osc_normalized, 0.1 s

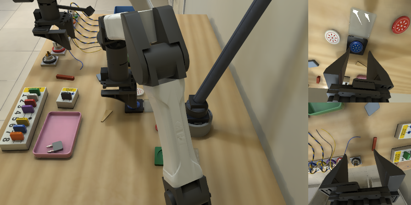R 399 -295 118, -3 -1 -100, 0 100 -1, 75. L 178 -74 39, 1 2 -100, -5 100 2, 51. Camera 153 561 600, -4 -74 -67, -100 4 2

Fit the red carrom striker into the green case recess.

[0.000, 0.000, 0.000, 0.000, 0.000, 0.000, -1.00, -0.076, 0.080, 0.054, -0.016, -0.002, 0.091, -0.50]
